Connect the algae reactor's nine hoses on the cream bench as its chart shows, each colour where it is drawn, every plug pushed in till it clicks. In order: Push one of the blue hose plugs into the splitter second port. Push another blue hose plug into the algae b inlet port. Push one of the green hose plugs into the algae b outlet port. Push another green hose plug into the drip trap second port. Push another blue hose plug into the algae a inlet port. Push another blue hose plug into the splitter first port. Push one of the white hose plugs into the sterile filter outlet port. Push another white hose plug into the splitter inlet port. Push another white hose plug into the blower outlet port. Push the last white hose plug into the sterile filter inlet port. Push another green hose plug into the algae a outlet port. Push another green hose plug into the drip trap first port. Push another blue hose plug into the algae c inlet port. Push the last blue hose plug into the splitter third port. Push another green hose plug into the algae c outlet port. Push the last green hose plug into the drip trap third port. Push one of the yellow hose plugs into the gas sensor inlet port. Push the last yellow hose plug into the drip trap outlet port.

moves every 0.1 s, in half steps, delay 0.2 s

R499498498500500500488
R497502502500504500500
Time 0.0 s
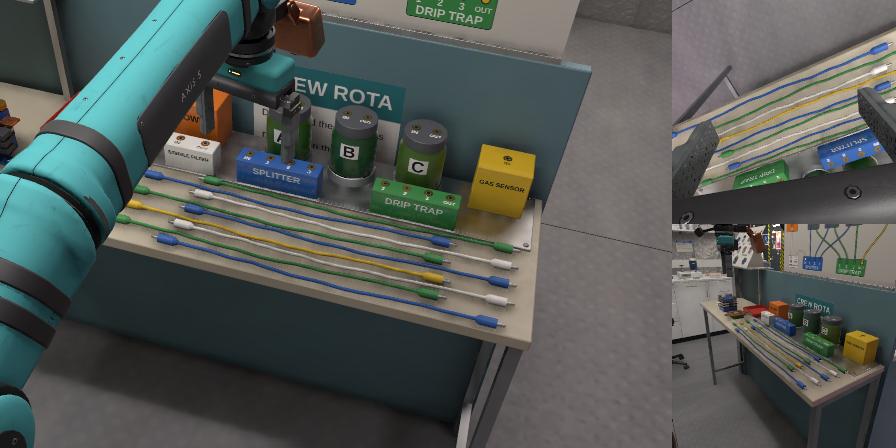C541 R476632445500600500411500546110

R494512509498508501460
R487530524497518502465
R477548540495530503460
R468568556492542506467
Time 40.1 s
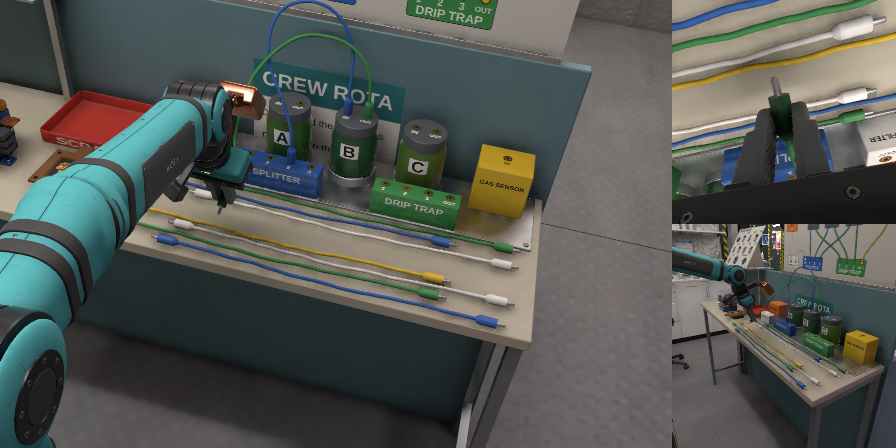C541 R465690487509593536404499527014

R598476500520458498500
R597484506522460500500
R595488507523460501500
R595490510524462503500
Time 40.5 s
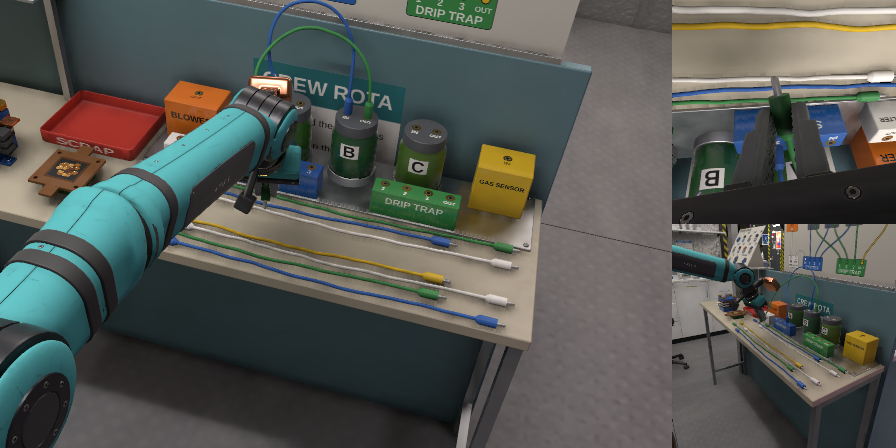C541 R484685487498587549400500497014

R596490509525462504500
R600492511526460506500
R604494513530458508500
R609494519534456513500
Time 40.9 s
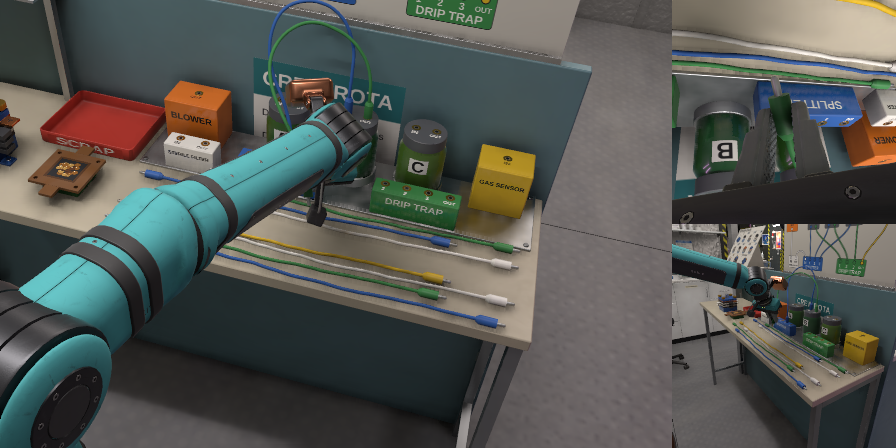C541 R501683489483579559404499473014

R609494524539454517500
R609494531540452523500
R607494535543452526500
R607496538542454532500
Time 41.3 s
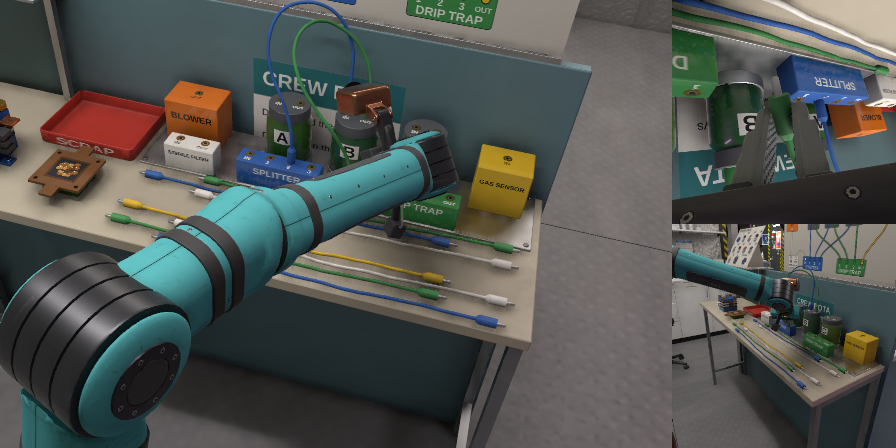C541 R518683492462565566413500451014

R601496540538456534500
R585500538533460533500
R561504535525466529500
R529508531518476522500
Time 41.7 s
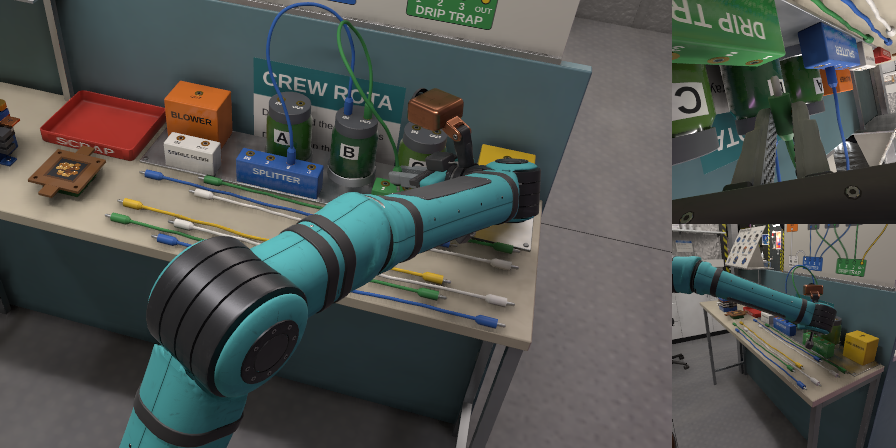C541 R539682500432536564432500427014

R502510528509484513500
R488508521505492507500
R485506513
R490502507
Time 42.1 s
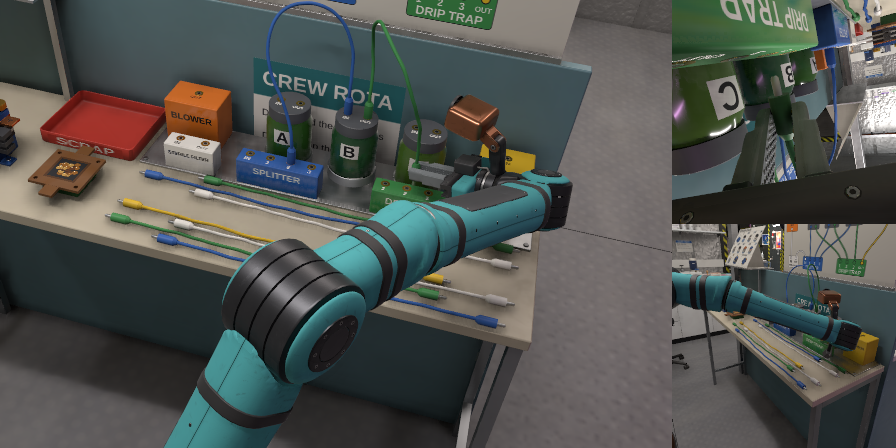C541 R543684505422524558440500420014

hold
hold
R496498501
hold
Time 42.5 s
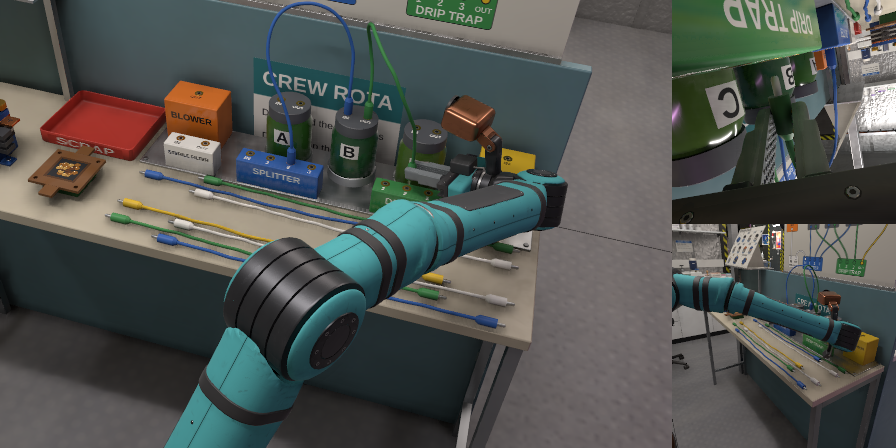C541 R542685506421523557441500419014

hold
hold
hold
R493498500
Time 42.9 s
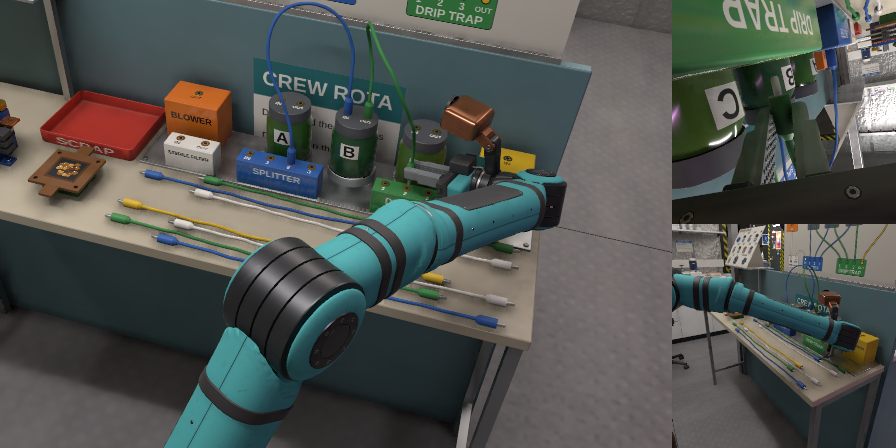C541 R542685506421523557441500419014

hold
hold
hold
hold
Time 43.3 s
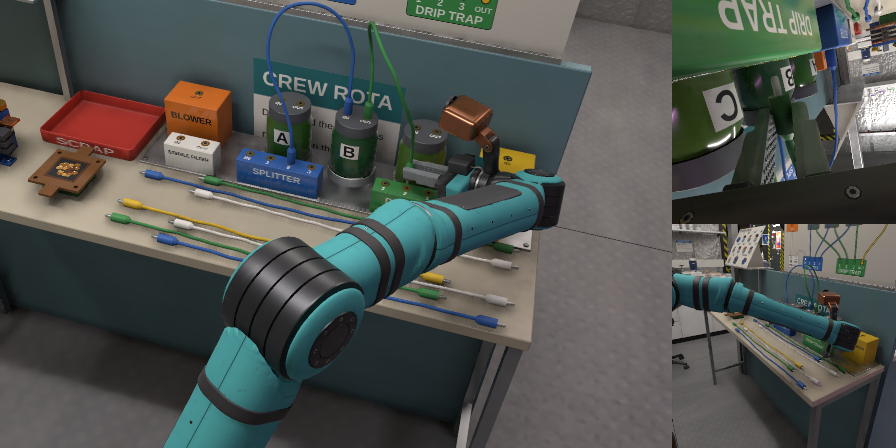C541 R541685506421523557441500419014

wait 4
R499500498500498500500
R500504500
R500510500501498502500
R500516500
R499518498
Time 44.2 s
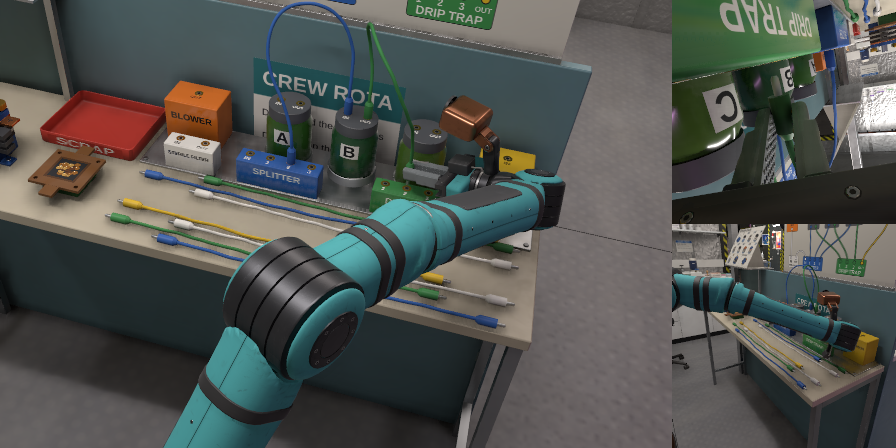C541 R541686506421523557442500419014

R497520500
R497520500
R497522500
R497520500
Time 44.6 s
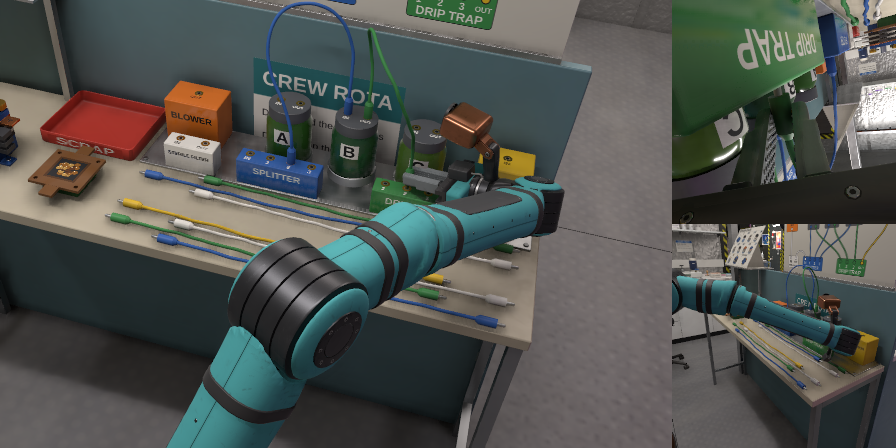C541 R541689506421522557442500419014

R497518500
R497514500
hold
R497502500
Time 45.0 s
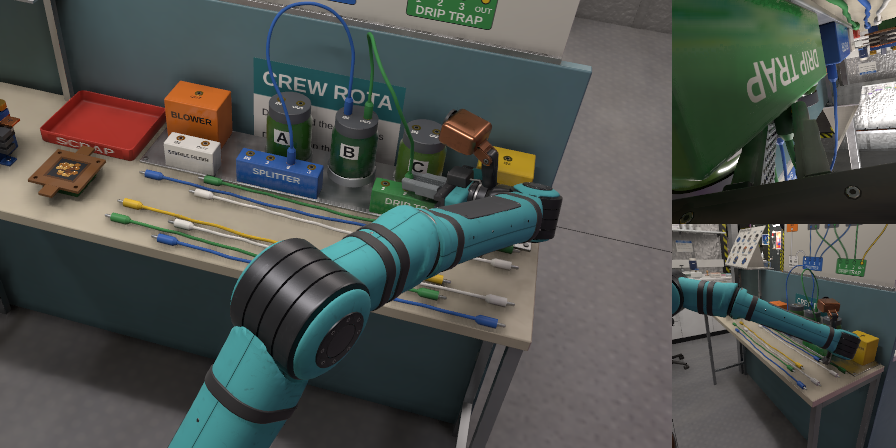C541 R541691506420521557442500419014

R497496500
hold
hold
R497496500502500499514
R497496500502500499506
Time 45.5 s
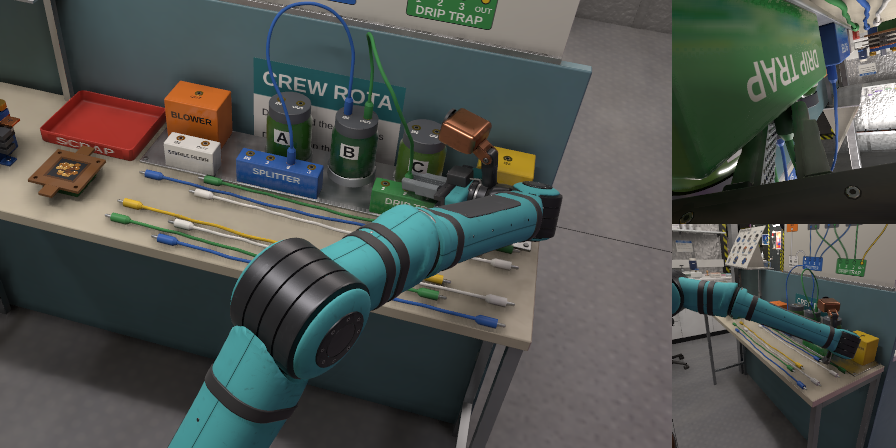C541 R541691506420522556442499418014

hold
hold
R498496497
R505494494
R514490488
